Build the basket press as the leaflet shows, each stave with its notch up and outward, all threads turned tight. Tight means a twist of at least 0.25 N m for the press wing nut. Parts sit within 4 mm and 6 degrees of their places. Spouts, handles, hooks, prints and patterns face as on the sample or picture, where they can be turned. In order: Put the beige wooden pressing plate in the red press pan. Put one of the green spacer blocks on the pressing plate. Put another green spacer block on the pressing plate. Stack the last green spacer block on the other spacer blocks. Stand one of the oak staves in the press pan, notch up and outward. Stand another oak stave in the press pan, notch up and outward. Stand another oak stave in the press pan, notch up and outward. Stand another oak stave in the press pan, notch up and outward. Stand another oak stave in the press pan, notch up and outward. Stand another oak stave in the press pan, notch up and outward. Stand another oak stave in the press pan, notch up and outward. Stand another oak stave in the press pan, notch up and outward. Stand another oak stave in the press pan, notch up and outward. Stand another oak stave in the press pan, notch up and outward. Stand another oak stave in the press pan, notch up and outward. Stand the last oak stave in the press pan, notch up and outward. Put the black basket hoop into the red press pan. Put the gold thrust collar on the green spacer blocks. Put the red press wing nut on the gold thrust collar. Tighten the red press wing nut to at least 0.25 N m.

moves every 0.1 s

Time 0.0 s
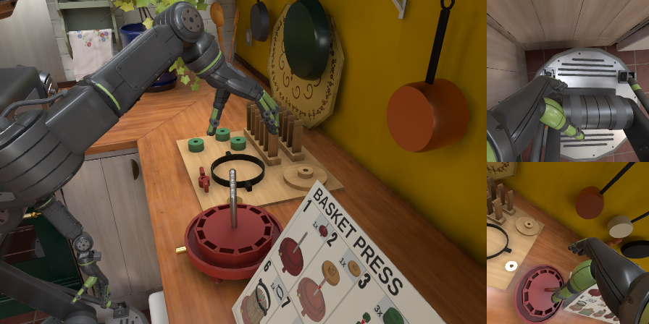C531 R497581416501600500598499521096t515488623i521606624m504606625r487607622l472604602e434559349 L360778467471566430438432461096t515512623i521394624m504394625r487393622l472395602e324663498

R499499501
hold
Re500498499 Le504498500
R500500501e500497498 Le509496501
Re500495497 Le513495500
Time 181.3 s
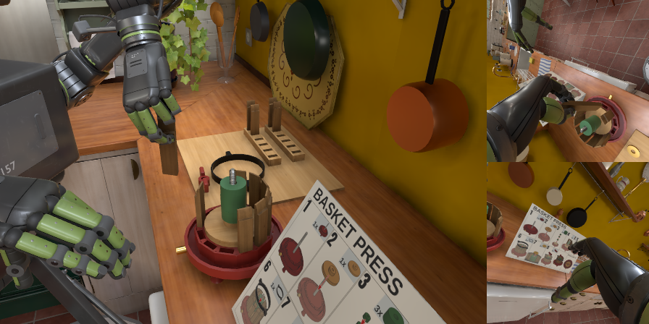C531 R454573319534594501594466502096t515488623i521606624m504606625r487607622l472604602e351567290 L465572386534592521509475596007t515464624i523442625m506441625r490458556l478459551e451528478

L504524451503505501500t502481493r500499499l500499499e505511446
L522540467503505500500e511522461
L535549484502504500500e516530477
L540551496501503500500e518533488
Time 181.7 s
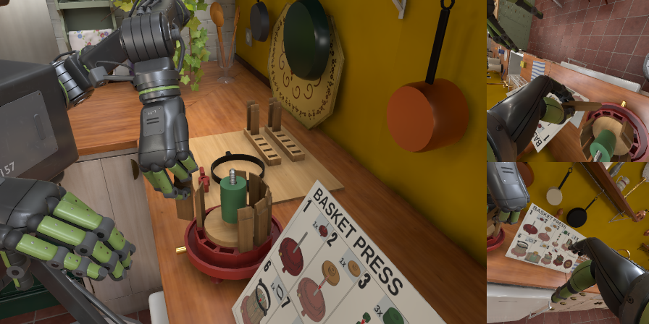C531 R454574319534594501594466502096t515488623i521606624m504606625r487607622l472604602e351566290 L473587373534591523515471594007t514464624i523442625m506441625r490457555l478458551e456535460

L538546502e516530494
L531538504e513525497
L523528505e509519498
L516519504
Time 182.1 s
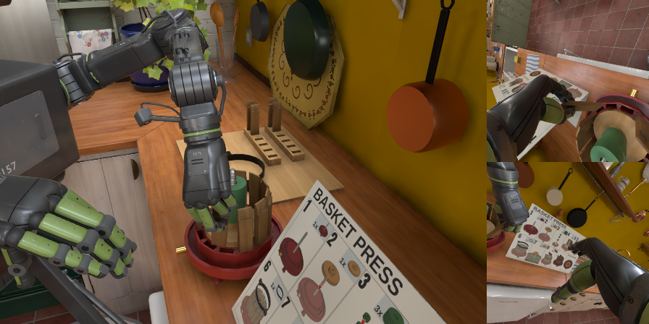C531 R454574319534594501594466502096t515488623i521606624m504606625r487607622l472604602e351567290 L488605374534591523517470594007t514464624i523442625m506441625r490457555l478458550e461546459

L509510503
L503503502
hold
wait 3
L499498503
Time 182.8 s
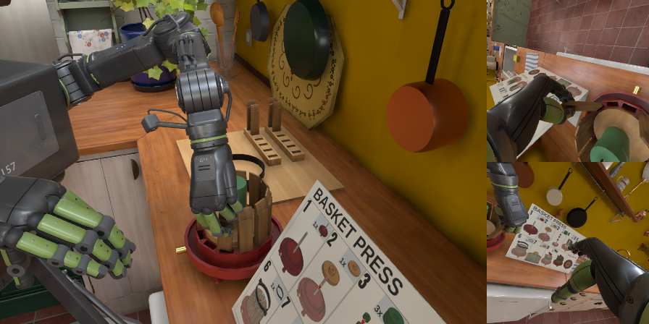C531 R454574319534594501594466502096t515488623i521606624m504606625r487607622l472604602e351567290 L490607375534591523517470594007t514464624i523442625m506441625r490457555l478458550e462548459

L499498504
hold
L500499502
hold
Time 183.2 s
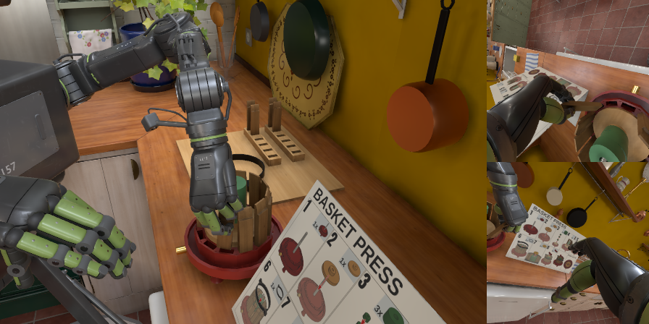C531 R454574319534594501594466502096t515488623i521606624m504606625r487607622l472604602e351567290 L490607375534591523517471594007t514464624i523442625m506441625r490457555l478458550e462548460

hold
L499500503
L500502505500499500500
L501503506499498501500
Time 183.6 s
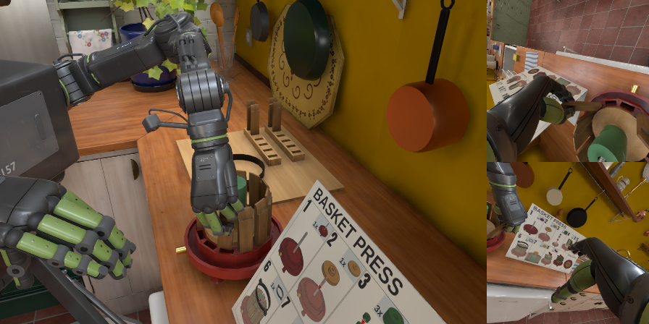C531 R454574319534594501594466502096t515488623i521606624m504606625r487607622l472604602e351567290 L490607376534591523516471594007t514464624i523442625m506441625r490457555l478458550e462548460

L501503505
L500502503
L500501501500500499500
L500500501499501497500
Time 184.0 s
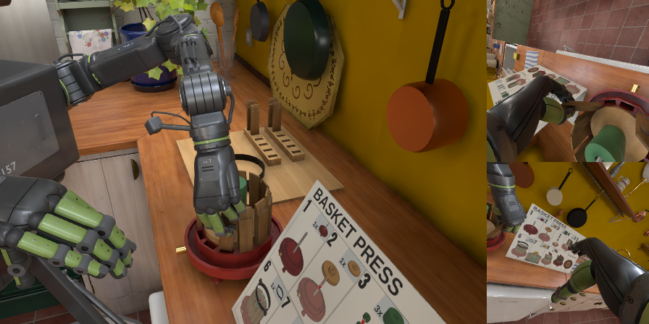C531 R454574319534594501594466502096t515488623i521606624m504606625r487607622l472604602e351567290 L491609377534591522515471595007t514464624i523442625m506441625r490457555l478458550e463549461

L498500501499501495500
L495500502499501494500
L493500503499502494500
L493500504498502494500
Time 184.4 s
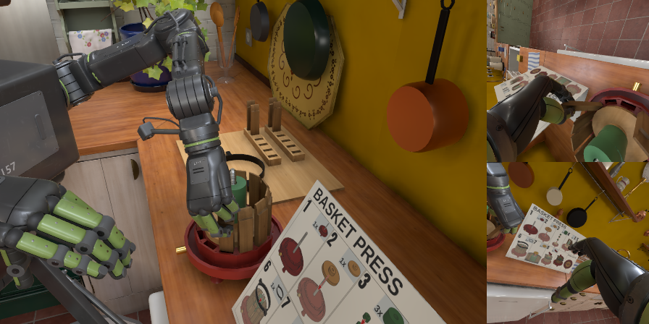C531 R454574319534594501594466502096t515488623i521606624m504606625r487607622l472604602e351567290 L489609377541589521515471595007t514464624i523442625m506441625r490457555l478458550e462547463

L493499504498502494500
L494499501498502496500
L496499499498501499500
L498499501497500501500
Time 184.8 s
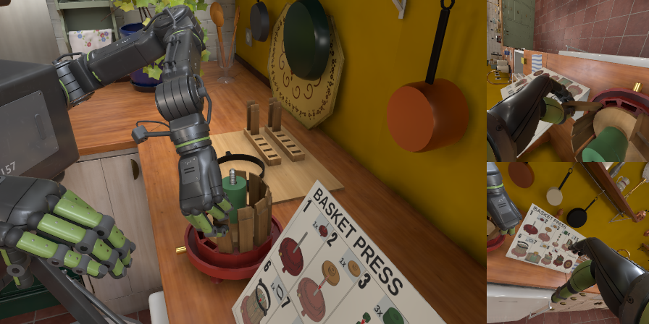C531 R454574319534594501594466502096t515488623i521606624m504606625r487607622l472604602e351567290 L488609377547587517515473595007t514464624i523442625m506441625r490457555l478458550e462545464

L499499505495500502500
L500499508493500502500e502500515
L500499509493500501500e502501515
L501498509494500501500e503504515
